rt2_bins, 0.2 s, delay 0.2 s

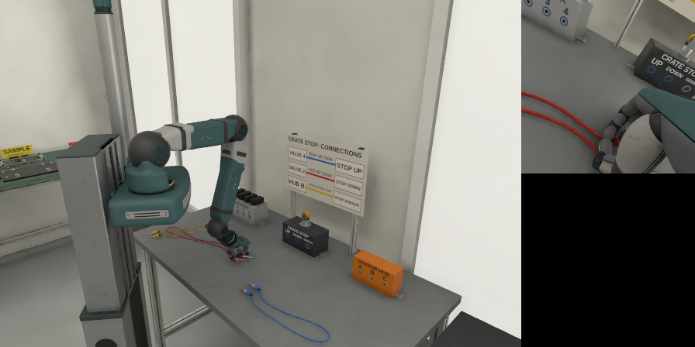R 302 276 815, -11 21 -97, 89 45 0, 0, tips 18 35 105, 20 49 107, 6 44 70. Base. Camera 276 -1020 1625, 9 94 -33, 100 -10 -1

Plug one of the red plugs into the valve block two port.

0 130 131 133 116 113 154 254 127 125 130 127 130 130 128 128 126 128 128 128
